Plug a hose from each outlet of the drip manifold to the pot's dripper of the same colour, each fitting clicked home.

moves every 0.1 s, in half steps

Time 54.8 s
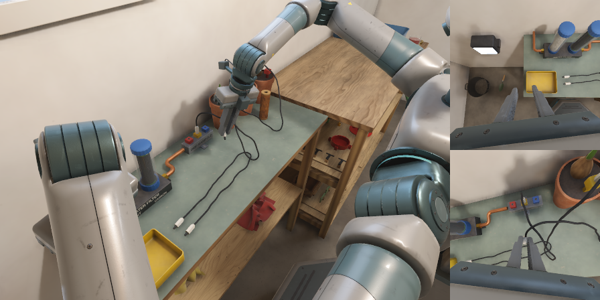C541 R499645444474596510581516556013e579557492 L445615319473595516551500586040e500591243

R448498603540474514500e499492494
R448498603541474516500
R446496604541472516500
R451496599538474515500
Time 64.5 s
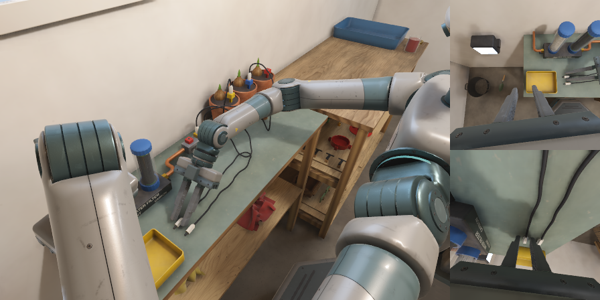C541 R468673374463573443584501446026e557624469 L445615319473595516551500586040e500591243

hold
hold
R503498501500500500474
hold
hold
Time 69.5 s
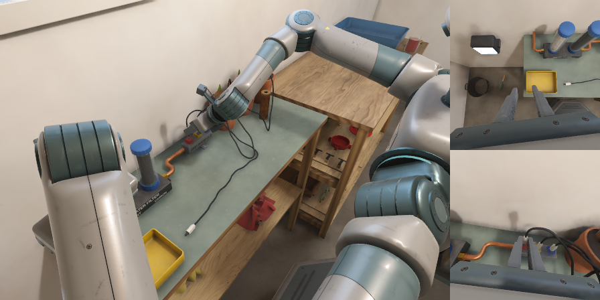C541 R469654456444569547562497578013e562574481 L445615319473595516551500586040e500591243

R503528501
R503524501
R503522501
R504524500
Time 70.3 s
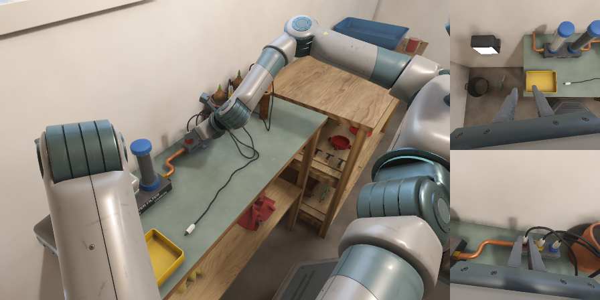C541 R469658456442566548563498578013e561579480 L445615319473595516551500586040e500591243

R505554502
R504550500
R504544500
R504530500
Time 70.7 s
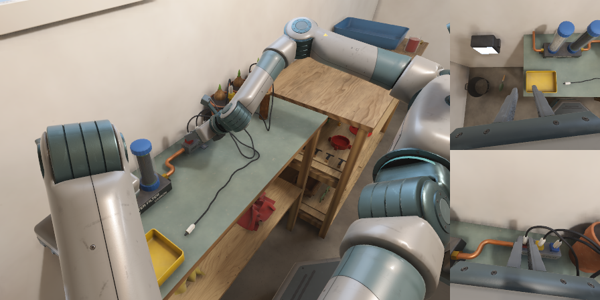C541 R469659456441564549563498578013e561580480 L446615319473595516551500586040e499591243

R504514500
R503502501
R503494501
R503492501
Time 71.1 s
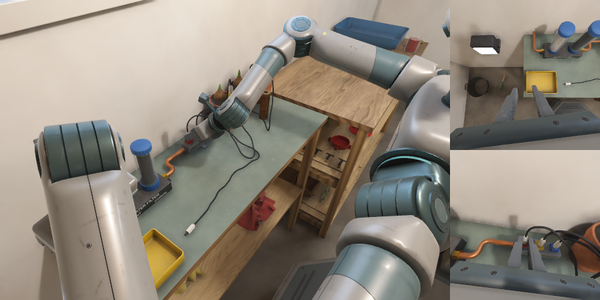C541 R469659456443567547562498578013e561579480 L445616319473595516551500586040e499591244

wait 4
R504496500
hold
hold
hold
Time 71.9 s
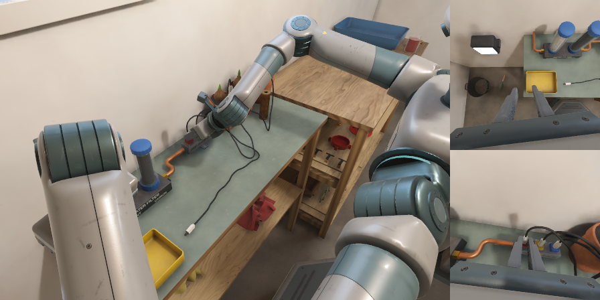C541 R469659456444569546562498578013e561578481 L445615319473595516551500586040e500591243

R504496500500500500515
hold
hold
hold
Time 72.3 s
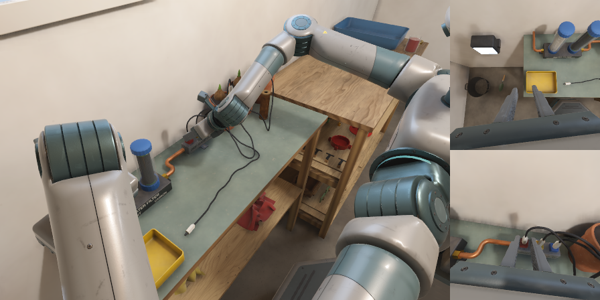C541 R469658456444569546562498578028e562578481 L445615319473595516551500586040e500591243

hold
R516482488501500502500
R536456470501500502503
R557436442496502500500
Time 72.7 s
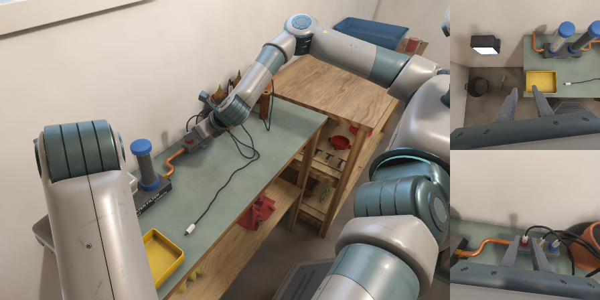C541 R470658455444569547562498578029e562576481 L445615319473595516551500586040e500591243

R570432417490506499504
R566454394479514496500
R555486379469522494500
R539510379462528494500
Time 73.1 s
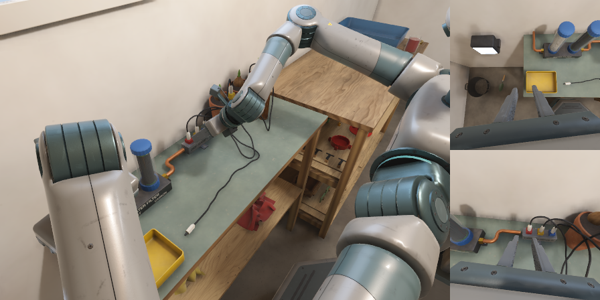C541 R480648440447573544567504575035e561571477 L445615319473595516551500586040e500591243

R527524386458530494500
R518522402457530492500
R512520415455530493503
R509516423455530493500
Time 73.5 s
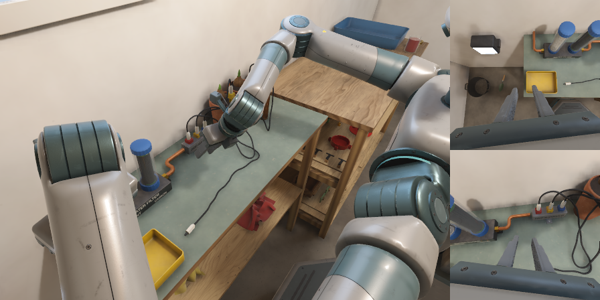C541 R483652425455582535577515562035e556576472 L445615319473595516551500586040e500591243

R506516430455530493500
R504514434457530492500
R502512435458530494500
R500510436458530494500
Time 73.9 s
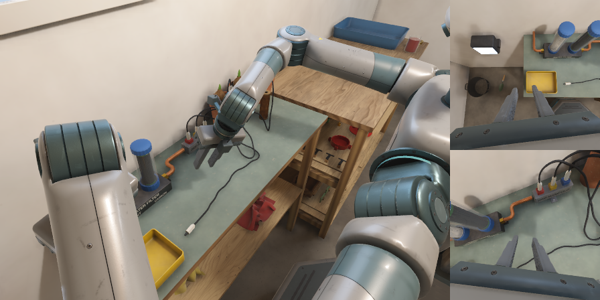C541 R484654414464591521587525543038e554583471 L445615319473595516551500586040e500591243

R501510437456530495500
R499508438456530495500
R500508440455530493500
R497508442456530495500
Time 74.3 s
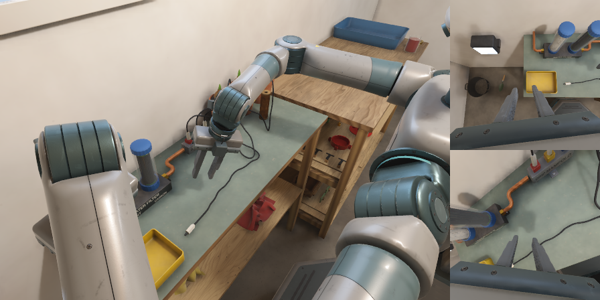C541 R483656402469595502594530519038e553590471 L445615319473595516551500586040e500591243

R496506440456530495500
R497506442456530495500
R497504442455530493500
R495504443455528493500
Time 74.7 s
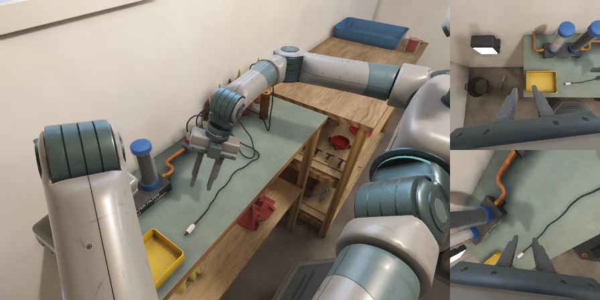C541 R482658393471594484596529496038e554599471 L445615319473595516551500586040e500591243

R495504443456528495500
R493502444456530495500
R494502446458530494500
R493500447458530494500
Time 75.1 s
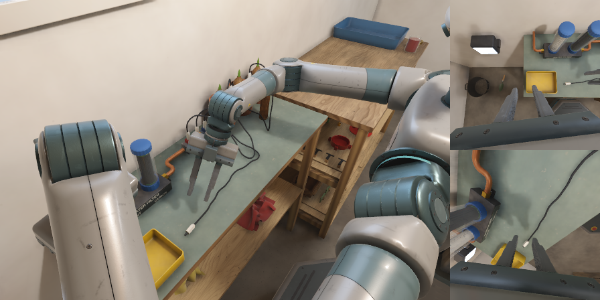C541 R481658384470590467594522474038e555608472 L445615319473595516551500586040e500591243

R493500447458530494500
R491498448456530495500
R492500449456530495500
R492498454459528496500
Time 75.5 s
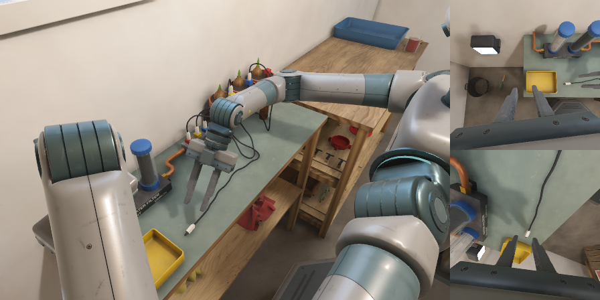C541 R479659376467581452589510455038e557618472 L445615319473595516551500586040e500591243

R493498460465524495500
R496498472476516498500
R500498484
hold
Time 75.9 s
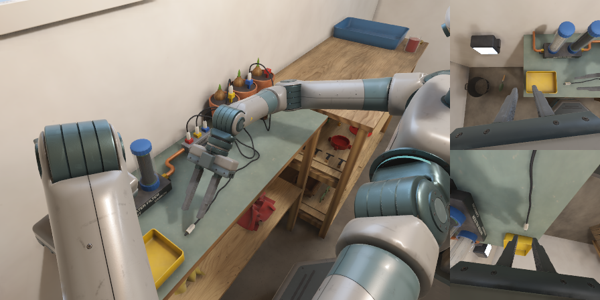C541 R478659371463574444584501445038e559626471 L445615319473595516551500586040e500591243

hold
hold
R497520495499500498492
R491540489499498498488
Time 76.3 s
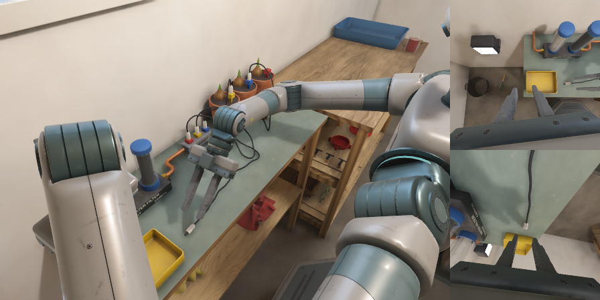C541 R478659370462573443584500445031e559626471 L445615319473595516551500586040e500591243

R490560487
R491562489
R497558495
R501546497
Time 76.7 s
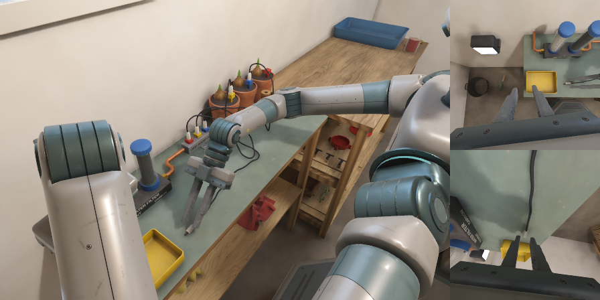C541 R476668368464573443584499446026e559632468 L445615319473595516551500586040e500591243

R502530499
hold
hold
hold
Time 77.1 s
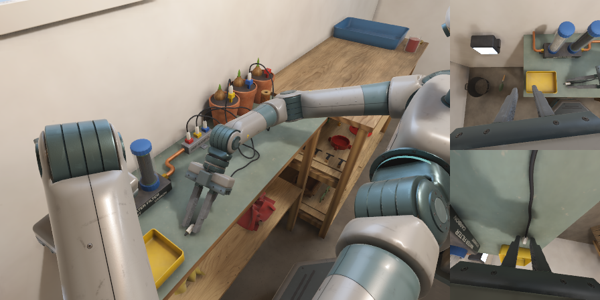C541 R476673368463573443584499446026e560634468 L445615319473595516551500586040e500591243

R503500501500500500474
hold
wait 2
R504494500
R507468505
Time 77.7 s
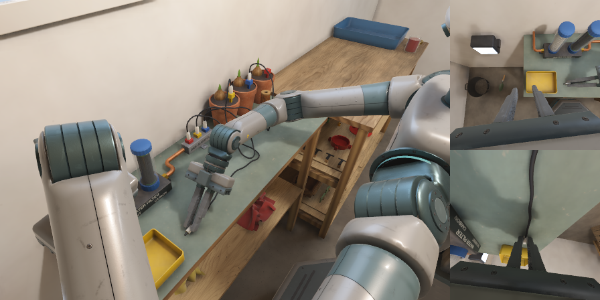C541 R476673368463573443584500446013e560634468 L445615319473595516551500586040e500591243

R509436516503498501500
R507402537506492503500
R503384558515484506500
R499382579523476508500
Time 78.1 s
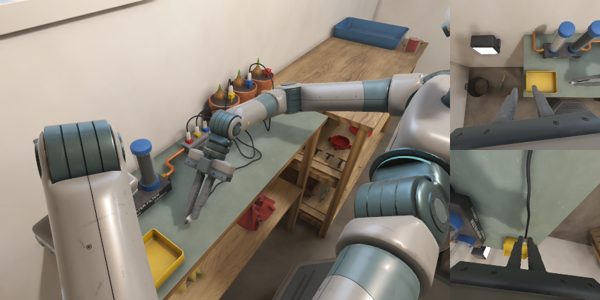C541 R477663371464574443585501447013e559626472 L445615319473595516551500586040e500591243

R492388594530470508500
R488398604534466511500
R485402607535464510500
R484404610536464512500
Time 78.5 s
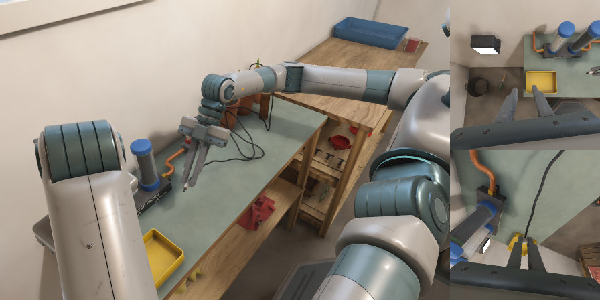C541 R475646386468581450592513463013e558609476 L445615319473595516551500586040e500591243

R484402610536464512500
R484402610536464512500
R484404610536464512500
R485404612536464512500
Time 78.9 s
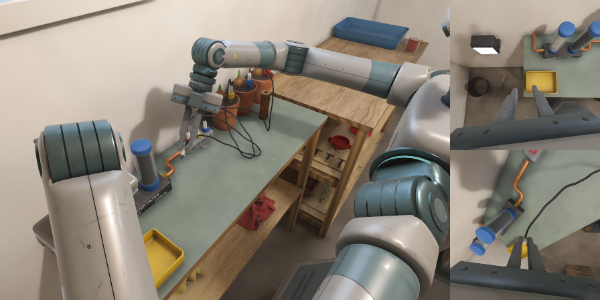C541 R472630406472588462596525488013e558593478 L445615319473595516551500586040e500591243

R490408616539464512500
R496412619539464512500
R503416623539464512500
R512422627536464512500
